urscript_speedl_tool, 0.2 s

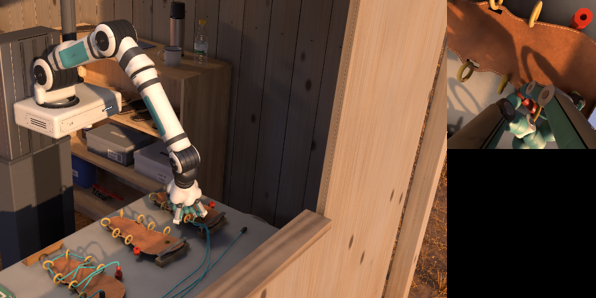R -66 924 1477, -1 93 38, 39 35 -85, 37, tips 0 26 107, 10 -3 149, 16 22 108, -16 22 108, -8 -2 147. Base. Camera 975, 3 43 90, 100 -7 0

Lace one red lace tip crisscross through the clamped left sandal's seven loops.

speedl(in_tool([0.023, -0.015, 0.005, -0.06, -0.11, 0.48]), a=5)
rq_move(195)
set_thumb([0.000, 0.000, 0.000])
set_index([0.000, 0.000, 0.000])
set_middle([0.000, 0.000, 0.000])
set_ring([0.000, 0.000, 0.000])
set_little([0.000, 0.000, 0.000])
set_base([0.000, 0.000, 0.00])
